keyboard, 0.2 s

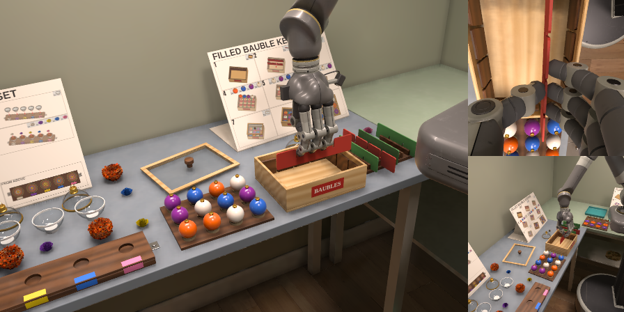R 145 522 964, 4 99 -11, 39 -11 -91, 0, tips 0 -12 175, 30 9 178, 0 9 178, -30 9 178. Base. Camera 1455, -3 49 87, 100 7 0

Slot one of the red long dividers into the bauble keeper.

> a1 f5 s1
